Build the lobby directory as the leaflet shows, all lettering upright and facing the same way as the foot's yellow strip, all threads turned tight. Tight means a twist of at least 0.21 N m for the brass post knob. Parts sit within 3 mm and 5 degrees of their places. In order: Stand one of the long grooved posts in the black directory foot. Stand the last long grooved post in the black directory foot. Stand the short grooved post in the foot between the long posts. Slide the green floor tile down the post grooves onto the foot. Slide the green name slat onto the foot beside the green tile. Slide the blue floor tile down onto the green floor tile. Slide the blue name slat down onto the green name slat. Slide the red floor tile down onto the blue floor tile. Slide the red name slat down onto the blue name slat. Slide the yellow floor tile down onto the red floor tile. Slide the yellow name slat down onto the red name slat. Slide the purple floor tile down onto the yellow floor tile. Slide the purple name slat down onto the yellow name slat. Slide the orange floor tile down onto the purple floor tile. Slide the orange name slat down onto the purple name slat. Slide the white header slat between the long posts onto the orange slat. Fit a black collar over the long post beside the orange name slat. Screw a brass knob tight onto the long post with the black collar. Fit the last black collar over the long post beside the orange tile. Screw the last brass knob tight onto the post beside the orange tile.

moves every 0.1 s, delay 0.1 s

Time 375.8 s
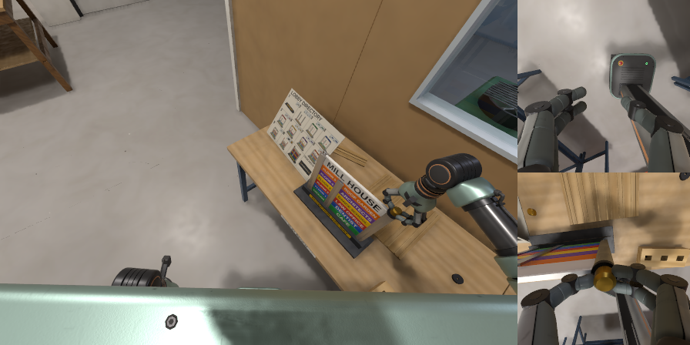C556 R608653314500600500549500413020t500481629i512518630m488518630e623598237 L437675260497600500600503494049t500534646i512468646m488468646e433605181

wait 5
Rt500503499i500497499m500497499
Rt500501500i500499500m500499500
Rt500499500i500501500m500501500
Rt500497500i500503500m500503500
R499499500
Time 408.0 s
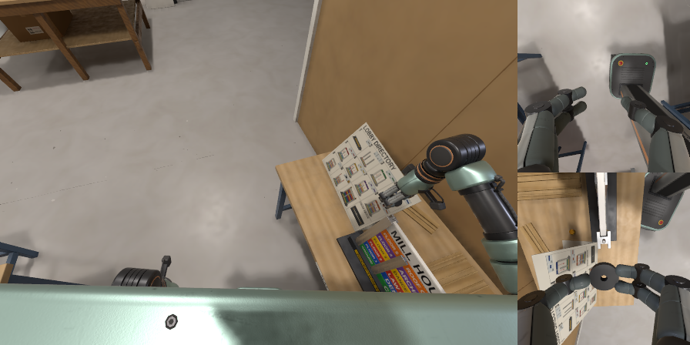C556 R604643319500600500404500471030t500474629i512522630m488521630e620601244 L437675260497600500600503494049t500534646i512468646m488468646e433605181

hold
hold
hold
R501506497
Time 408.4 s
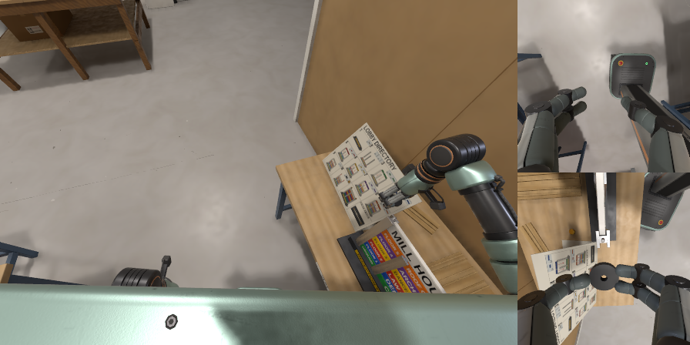C556 R604643319500600500404500471030t500474629i512522630m488521630e619601244 L437675260497600500600503494049t500534646i512468646m488468646e433605181

R501512495
R501513494500501500500
R502511494
R501505497
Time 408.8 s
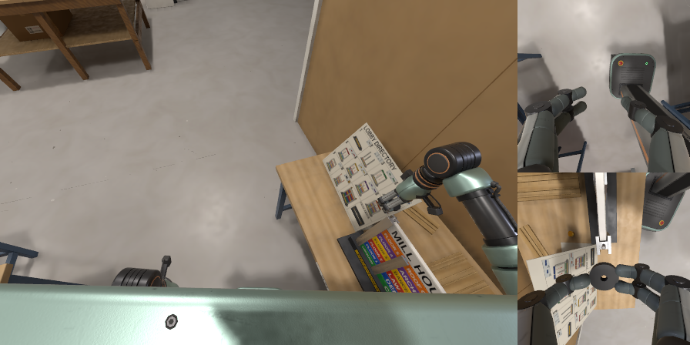C556 R605647318500600500404500471030t500474629i512522630m488521630e620601241 L437675259497600500600503494049t500534646i512468646m488468646e433605181

R500501499
hold
hold
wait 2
R501500490
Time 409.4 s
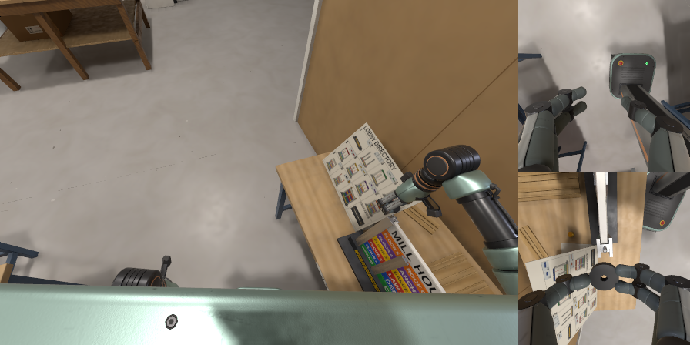C556 R605649317500600500404500472030t500474629i512522630m488521630e620601240 L437675259497600500600503494049t500534646i512468646m488468646e433605181

R503501481
R503501480
R502501486
R501502493
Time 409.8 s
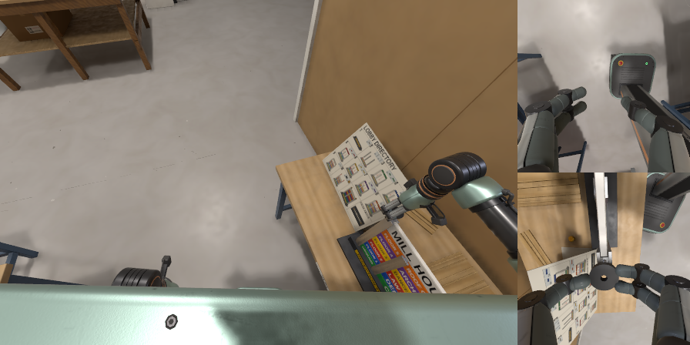C556 R606650311500600500404500472030t500474629i512522630m488521630e627592235 L437675260497600500600503494049t500534646i512468646m488468646e433605181

R499502498
R498503500
R499504500
R500504499
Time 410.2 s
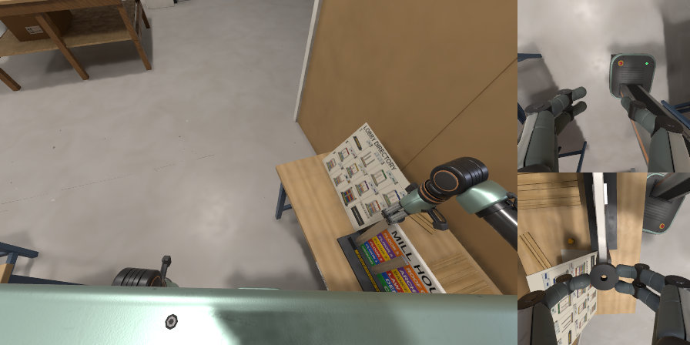C556 R607651310500600500404500472030t500474629i512522630m488521630e628589233 L437675260497600500600503494049t500534646i512468646m488468646e433605181

R499503499
R499502499
hold
hold
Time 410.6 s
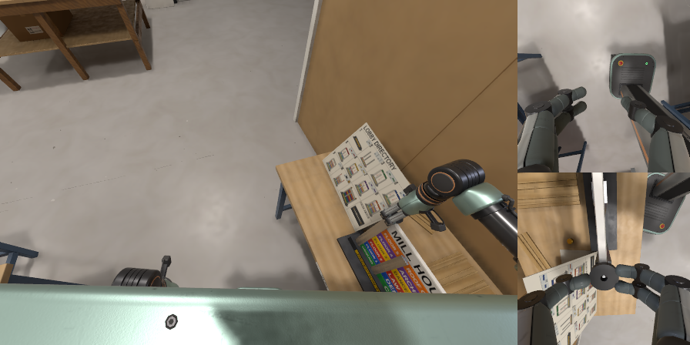C556 R607653310500600500404500472030t500474629i512522630m488521630e627591233 L437675260497600500600503494049t500534646i512468646m488468646e433605181

R499499500
hold
hold
hold
R499502499
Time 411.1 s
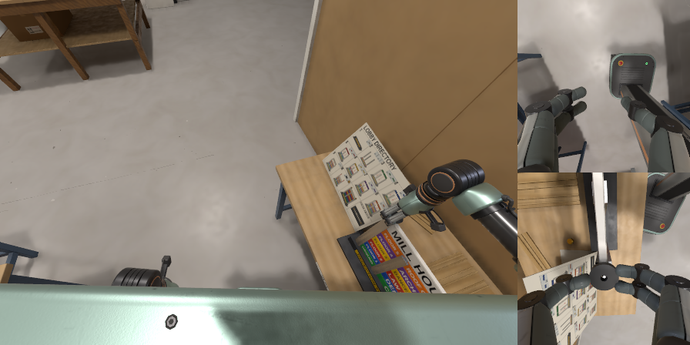C556 R607653310500600500404500472030t500474629i512522630m488521630e627591233 L437675260497600500600503494049t500534646i512468646m488468646e433605181

R499505499
R499506500
R499505500i500498500m500498500
Rt500501500i500499500m500499500
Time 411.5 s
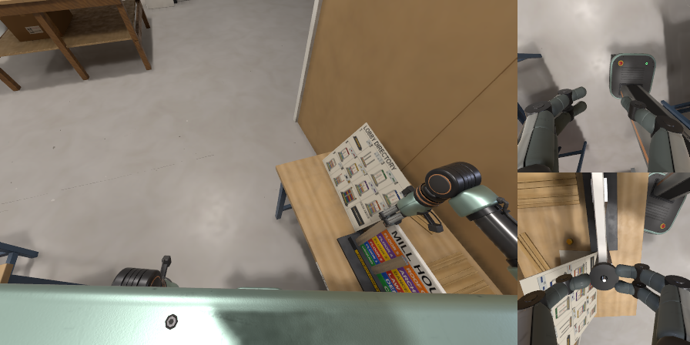C556 R607655310500600500404500472030t500474629i512522630m488521630e626594233 L437675260497600500600503494049t500534646i512468646m488468646e433605181

Rt500499500i500501500m500501500
Rt500498500i500502500m500502500
Rt500497500i500503500m500503500
hold
Rt500499500m500503500
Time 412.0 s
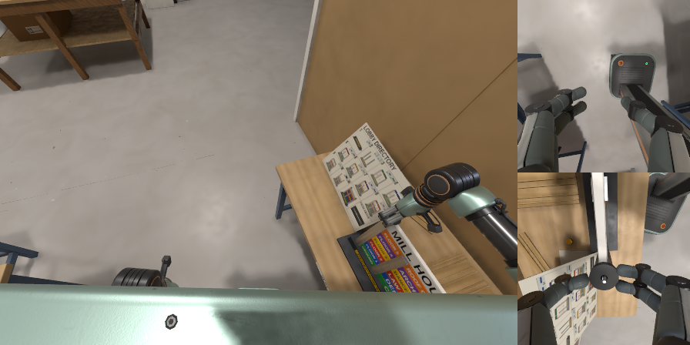C556 R607656310500600500404500472034t500472630i512524631m488523631e625594233 L437675260497600500600503494049t500534646i512468646m488468646e433605181

Rt500501500
hold
R499498499
R499497499
R499495500
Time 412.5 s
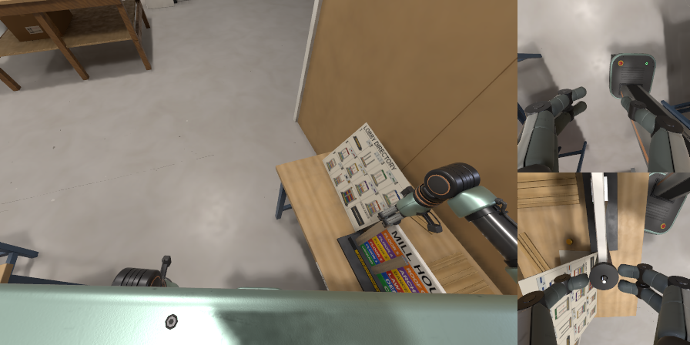C556 R607656310500600500404500472036t500472630i512525631m488526631e625594233 L437675260497600500600503494049t500534646i512468646m488468646e433605181

R499492500
R499488500
R499484499
R499481499
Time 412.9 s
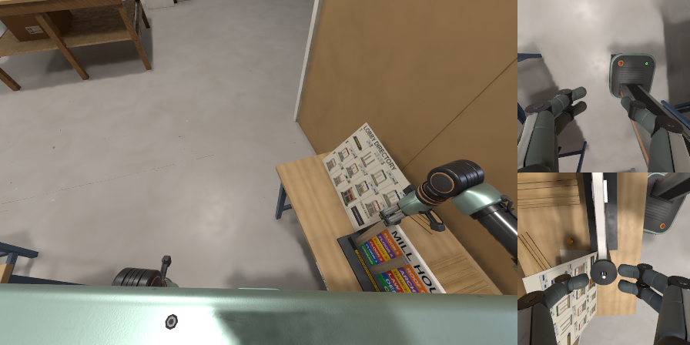C556 R607653310500600500404500472036t500473630i512526631m488526631e627591233 L437675260497600500600503494049t500534646i512468646m488468646e433605181

R499482499
R499489500
hold
hold
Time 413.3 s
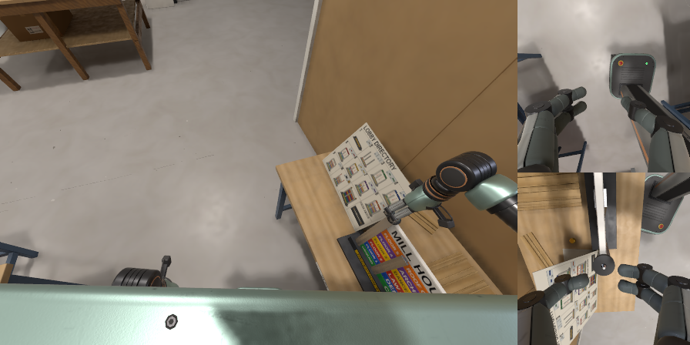C556 R607646310500600500404500472036t500473630i512526631m488526631e632583235 L437675260497600500600503494049t500534646i512468646m488468646e433605181

hold
B502497501
B506488502
B511474504
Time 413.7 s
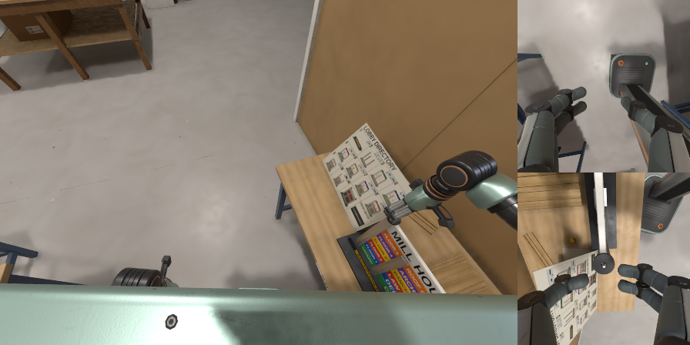C556 R607645310500600500404500472036t500473630i512526631m488526631e632583235 L437675260497600500600503494049t500534646i512468646m488468646e433605182

B517462506
B522454508
B525448509
B525446510
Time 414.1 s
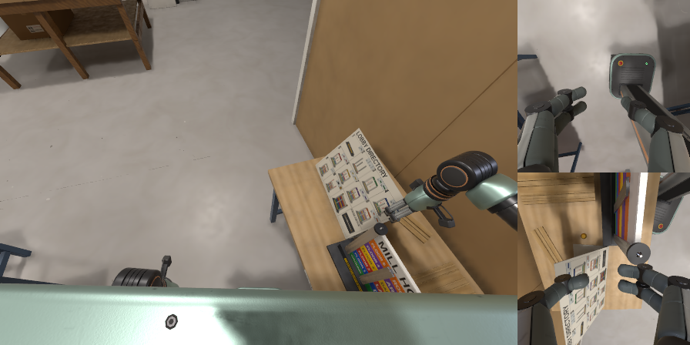C556 R607645310500600500404500472036t500473630i512526631m488526631e633582236 L438675260497600500600503494049t500534646i512468646m488468646e435605182

B523450509
B520457508
B515467506
B510478504
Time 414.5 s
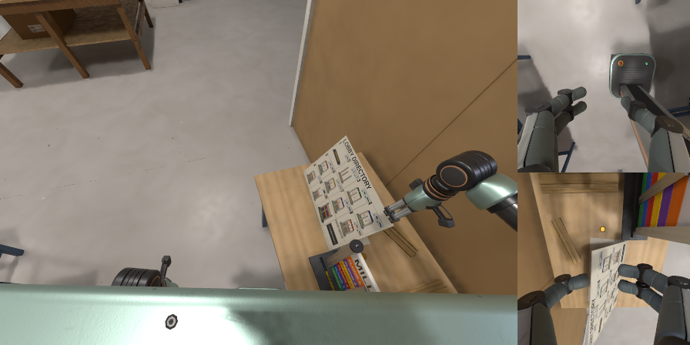C556 R606646309499600500404499472036t500473630i512526631m488526631e630583234 L436674259496600500600504494049t500534646i512468646m488468646e431605180

hold
hold
hold
hold
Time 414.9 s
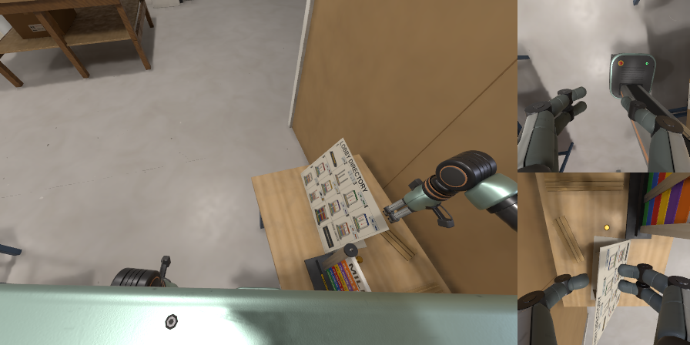C556 R606646309500600500404500472036t500473630i512526631m488526631e631583234 L436675259497600500600503494049t500534646i512468646m488468646e431605181

hold
hold
hold
hold
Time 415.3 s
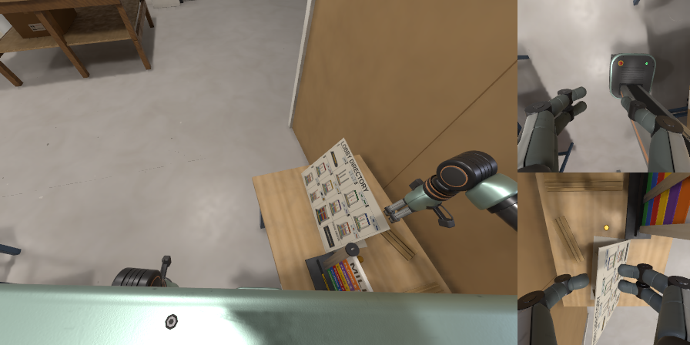C556 R606646310500600500404500472036t500473630i512526631m488526631e632583235 L437675260497600500600503494049t500534646i512468646m488468646e433605181

hold
hold
R495511489500502500500
R493524478500504500500
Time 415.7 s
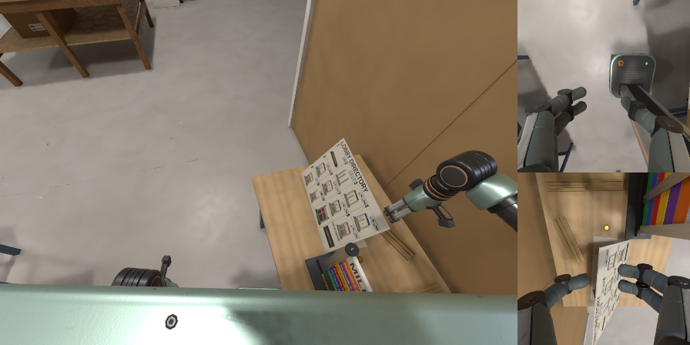C556 R606646309500600500404500472036t500473630i512526631m488526631e632583235 L437675260497600500600503494049t500534646i512468646m488468646e433605181

R492532471500505500500
R491536467501506500500
R489538466501506500500
R489538469502505500500
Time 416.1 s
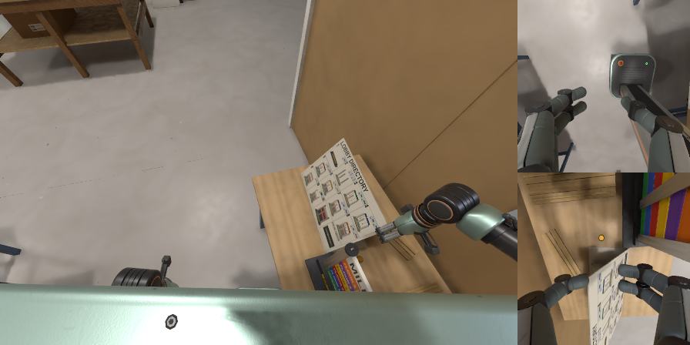C556 R603661296500600500402500480036t500473630i512526631m488526631e633579228 L437675260497600500600503494049t500534646i512468646m488468646e433605181

R492543478504505501500
R496546489507503501500
R498550499510501502500
R500550506512501502500
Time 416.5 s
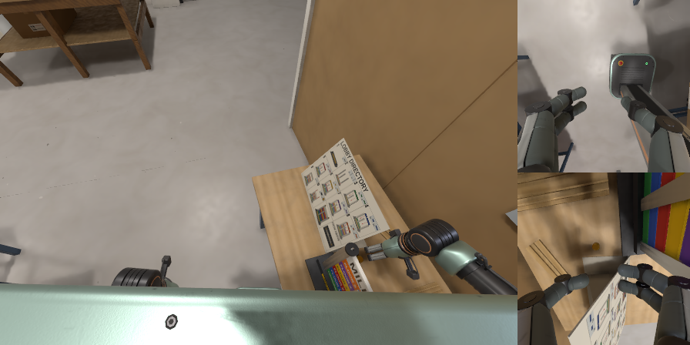C556 R600681289498600508401500486036t500473630i512526631m488526631e623592214 L437675260497600500600503494049t500534646i512468646m488468646e433605181

R501548510513500501500
R501547511512500501500
R501536512509500501500
R500524514506500500500
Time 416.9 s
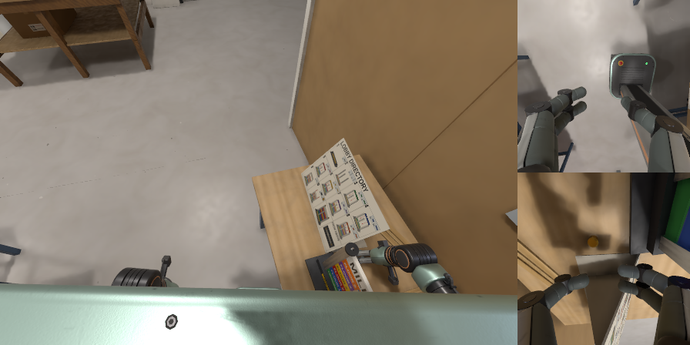C556 R601703293496597525401499486036t500473630i512526631m488526631e606608208 L437675260497600500600503494049t500534646i512468646m488468646e433605181

R498515516
R497509516
R497503515
R498500513
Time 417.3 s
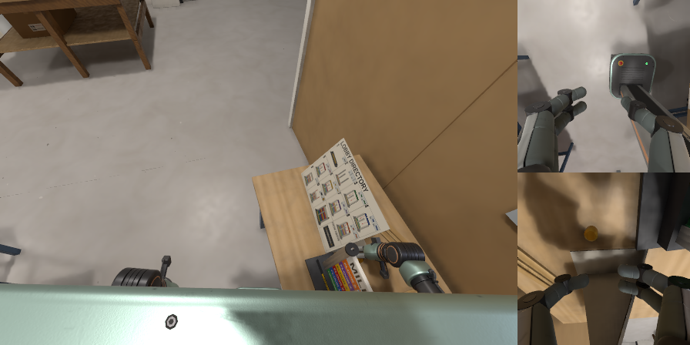C556 R600709300496596529401500486036t500473630i512526631m488526631e599615212 L437675260497600500600503494049t500534646i512468646m488468646e433605181

R498499513
R498499513
R497499514
R497499513
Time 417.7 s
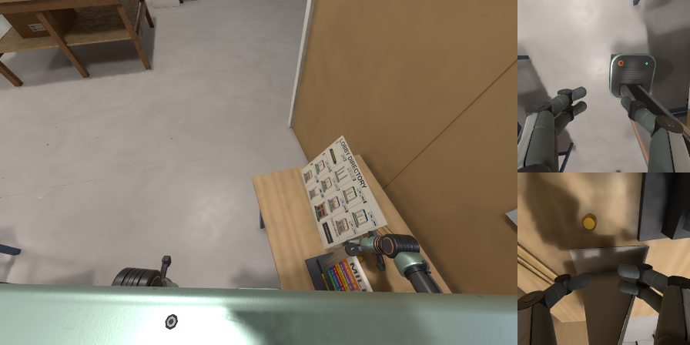C556 R599709305496596529401500486036t500473630i512526631m488526631e596618217 L437675260497600500600503494049t500534646i512468646m488468646e433605181

R498499513
R498499512
R498499508
hold
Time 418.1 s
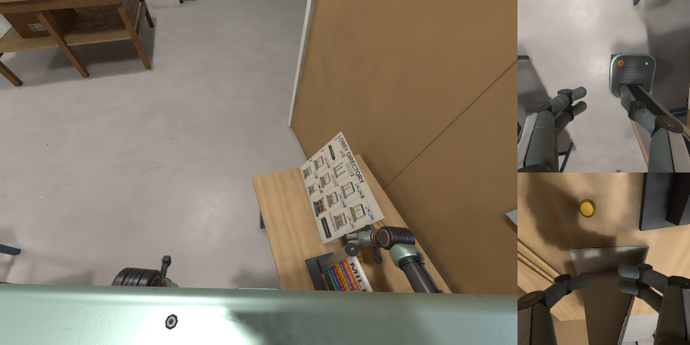C556 R599709310496596529401500486036t500473630i512526631m488526631e594620222 L437675260497600500600503494049t500534646i512468646m488468646e433605181

hold
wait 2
R501500500m500500499
hold
hold
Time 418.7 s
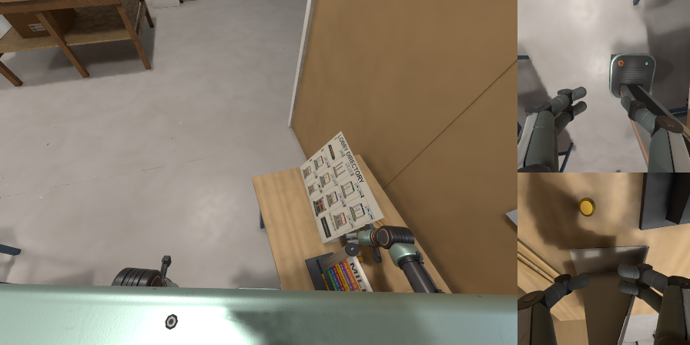C556 R598709311496596529401500486036t500473630i512526631m488526631e594620222 L437675260497600500600503494049t500534646i512468646m488468646e433605181

hold
R503502487499499500500m500500501
R507506473495498499500
R513518469488496498500
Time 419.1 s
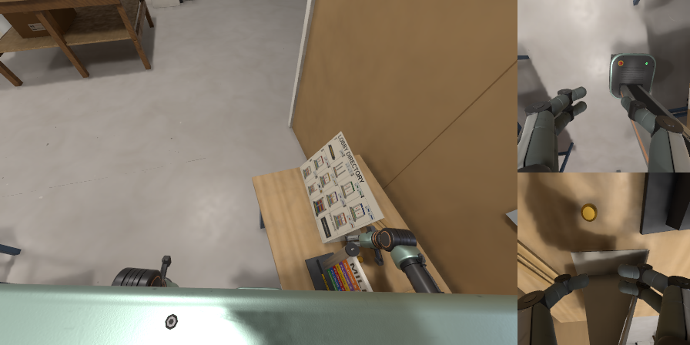C556 R600710307496596527401500485036t500473630i512526631m488526630e595619221 L437675259497600500600503494049t500534646i512468646m488468646e433605181

R517528473482495496500
R515526480482495496500
R510519487487496498500
R506510493493497499500
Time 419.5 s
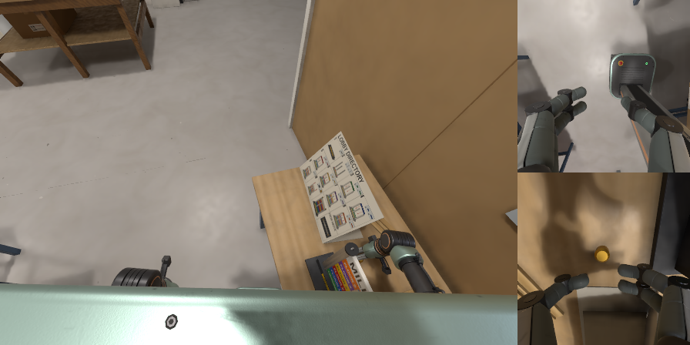C556 R606720296499600504402500478036t500473630i512526631m488526631e594621226 L437675260497600500600503494049t500534646i512468646m488468646e433605181

R501502497497499499500
hold
hold
hold
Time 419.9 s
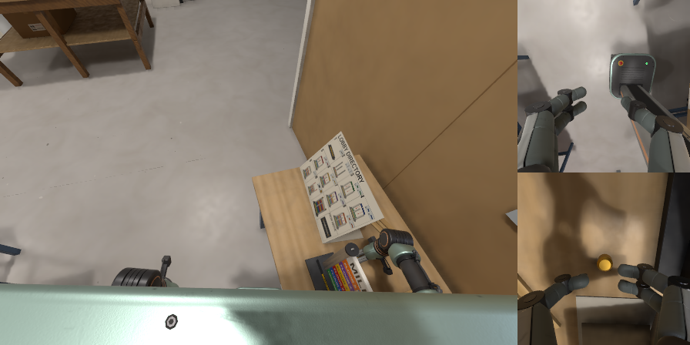C556 R607722295500600500403500476036t500473630i512526631m488526631e593622229 L437675260497600500600503494049t500534646i512468646m488468646e433605181

hold
R499514500
R499528499
R498529499
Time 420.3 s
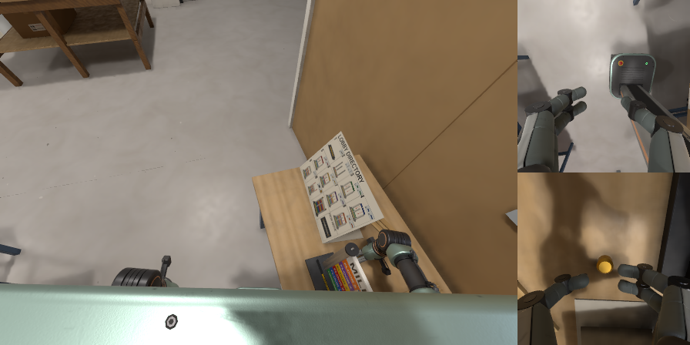C556 R607724295500600500403500476036t500473630i512526631m488526631e592622230 L437675260497600500600503494049t500534646i512468646m488468646e433605181

R499521500
R500512499
hold
hold
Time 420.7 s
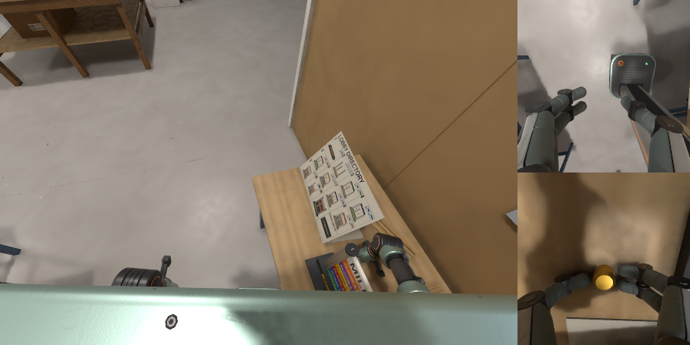C556 R607735294500600499403500476036t500473630i512526631m488526631e588624237 L437675259497600500600503494049t500534646i512468646m488468646e433605181

hold
Rt500505500i500496500m500495500
Ri500495500
Rt500505500i500495500m500495500
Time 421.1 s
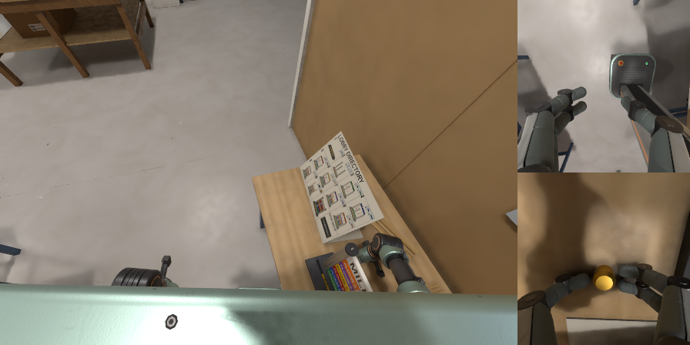C556 R607734294500600500403500476035t500473630i512525631m488525631e588624237 L437675260497600500600503494049t500534646i512468646m488468646e433605181

Rt500503500i500495500m500495500
Rt500502500i500495500m500495500
Rt500502500i500495500m500495500
Rt500503500i500499500m500495500
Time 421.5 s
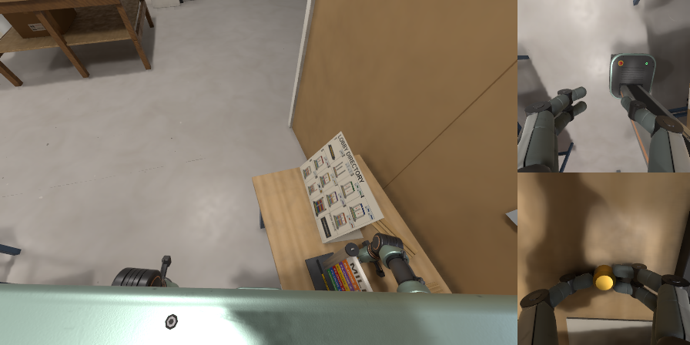C556 R607734294500600500403500476023t500478630i512519631m488518631e588624237 L437675260497600500600503494049t500534646i512468646m488468646e433605181

Rt500498500m500495500
Rt500501499i500498499m500499499
Rt500503498i500495498m500498498
Ri500496498
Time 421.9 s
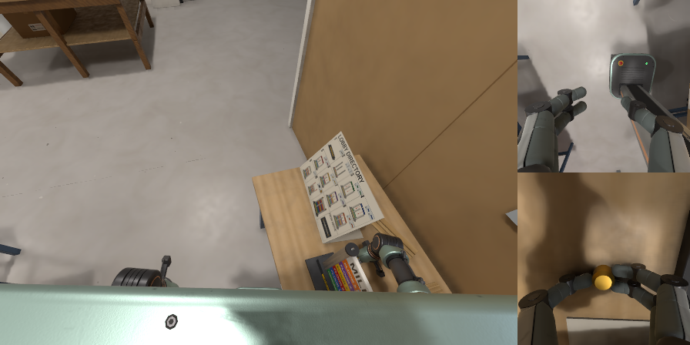C556 R607734294500600500403500476022t500478630i512518631m488515631e588624237 L437675260497600500600503494049t500534646i512468646m488468646e433605181

Ri500497499
Rt500504498m500498499
Ri500496499
hold
R499498500t500505498i500495498m500496498
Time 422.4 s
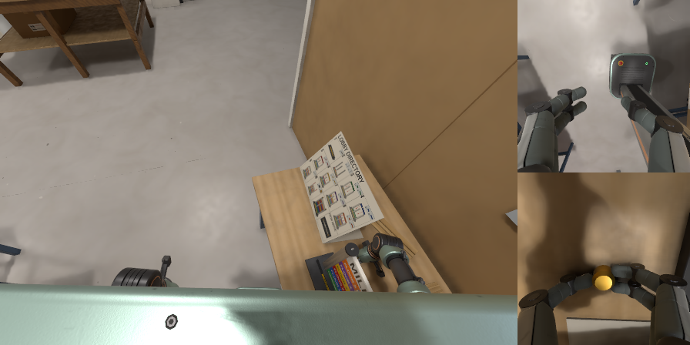C556 R607734294500600500403500476020t500479629i512517631m488516630e588624237 L437675260497600500600503494049t500534646i512468646m488468646e433605181

R500493500m500496499
R500487500
R501476501500499500500
R502465502501496500500
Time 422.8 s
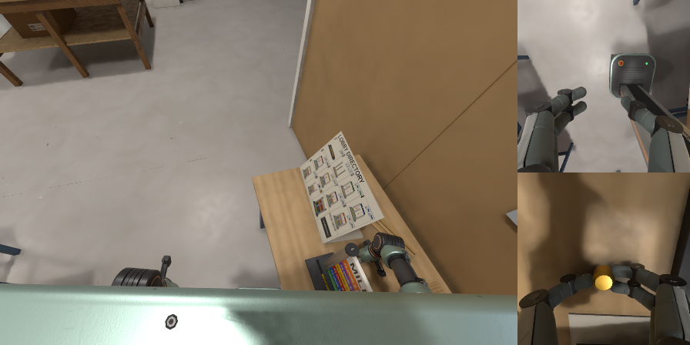C556 R607732294500600500403500476020t500479629i512517631m488515631e589624235 L437675259497600500600503494049t500534646i512468646m488468646e433605181

R508454507500488500500t500506498i500494497m500496498
R512448512500480500500
R515443516500476500500t500507498i500493497m500495498
R515443517499476501500
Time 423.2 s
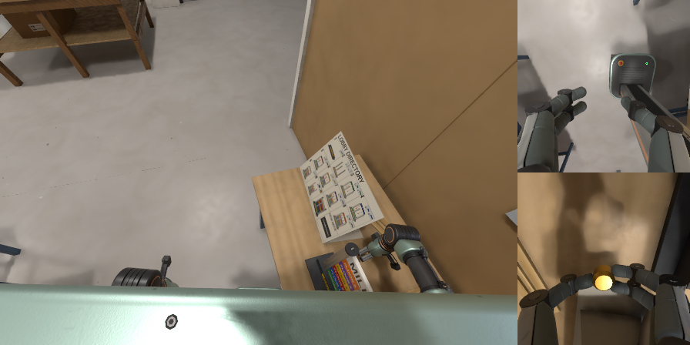C556 R610713298501600501408501460019t500480629i512517631m488515631e598619228 L437675260497600500600503494049t500534646i512468646m488468646e433605182

R513443518499479501500
R511443518500483500500t500506497
R507442519500485500500
R502443520500486500500
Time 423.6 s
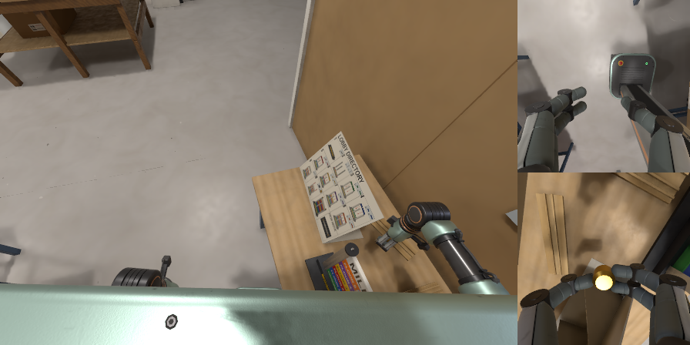C556 R616688305500600500426500433019t500480629i512517631m488515631e612609228 L437675260497600500600503494049t500534646i512468646m488468646e433605181

R497442523500483500500
R491444524500479500500
R487445525500477500500
R485448524499477500500
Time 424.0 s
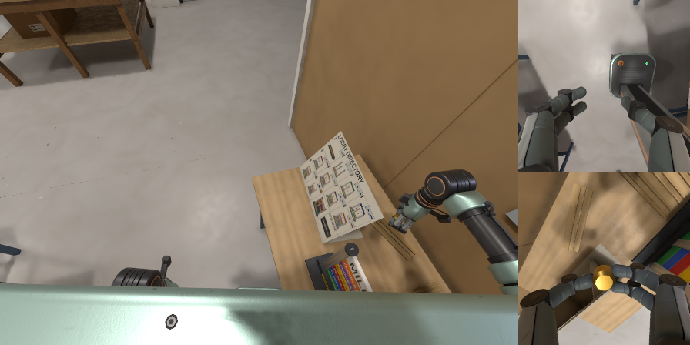C556 R615663315500600501446501416019t500480629i512517631m488515631e621600236 L437675260497600500600503494049t500534646i512468646m488468646e433605181

R486455521499479500500
R489464517500483500500
R494479509500490500500
R497493502
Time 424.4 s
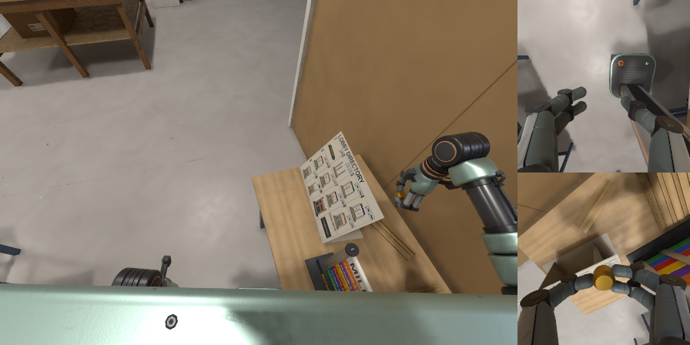C556 R611645324500600500472500404019t500480629i512517631m488515631e619601247 L437675259497600500600503494049t500534646i512468646m488468646e433605181

hold
hold
hold
hold
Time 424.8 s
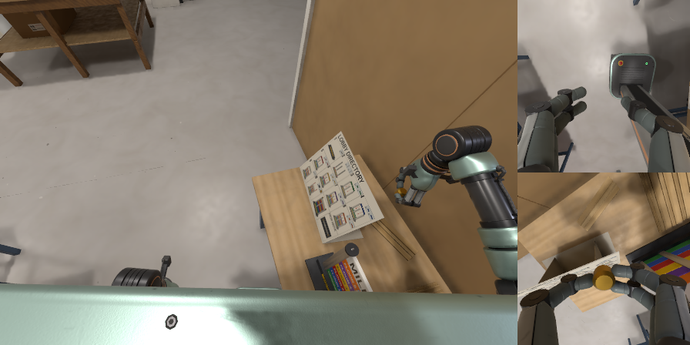C556 R609642325500600500478500402019t500480629i512517631m488515631e618602249 L437675260497600500600503494049t500534646i512468646m488468646e433605181

hold
R498499499
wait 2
R499498499
hold
B499503499
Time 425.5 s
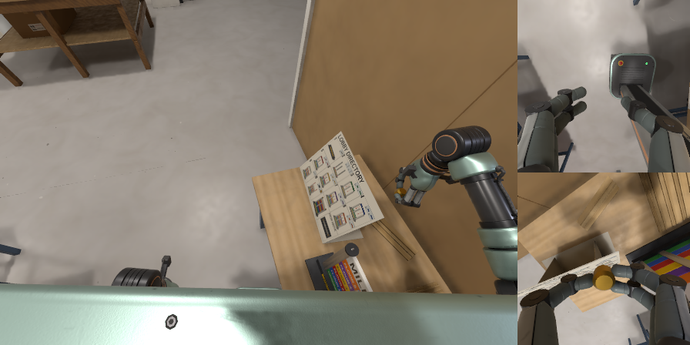C556 R609642325500600500478500402019t500480629i512517631m488515631e618602249 L437675259497600500600503494049t500534646i512468646m488468646e433605181

B496511496
B493522492
B489534487
B486545484
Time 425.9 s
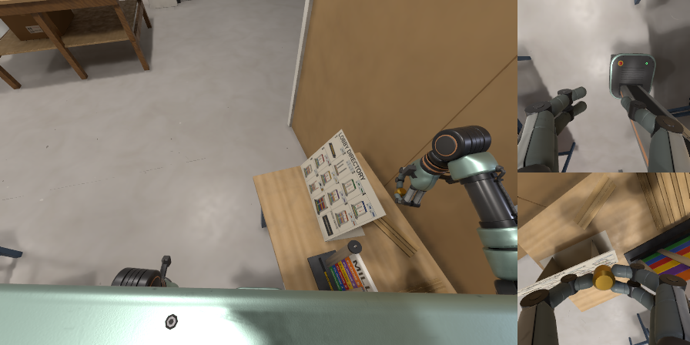C556 R608643325500600500478500402019t500480629i512517631m488515631e617602249 L436674259496600500600504494049t500534646i512468646m488468646e432605180

R494496497 B483553481
B482558479
B482559478
B481561477
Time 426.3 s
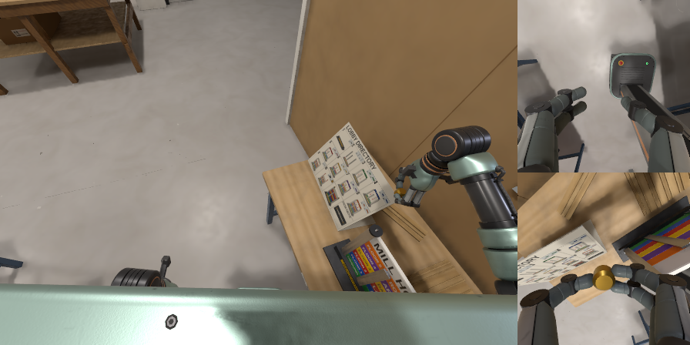C556 R609642325500600500478500402019t500480629i512517631m488515631e622602251 L437675260497600500600503494049t500534646i512468646m488468646e436605182

B482558478
B483555480
B485548483
B488538486
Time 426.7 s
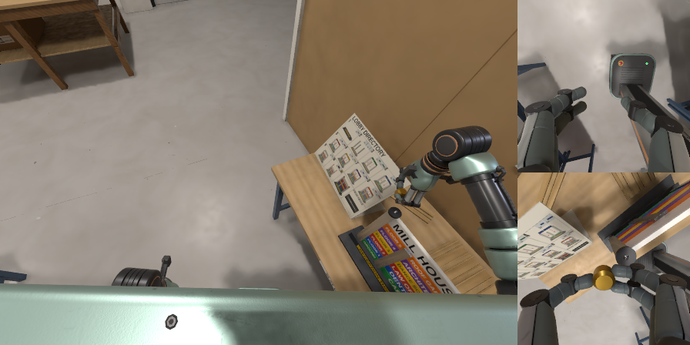C556 R610642325500600500478500403019t500480629i512517631m488515631e621602250 L437675260497600500600503494049t500534646i512468646m488468646e436605182

Rt500505498i500492496m500495497 B491528489
B495517493
hold
hold
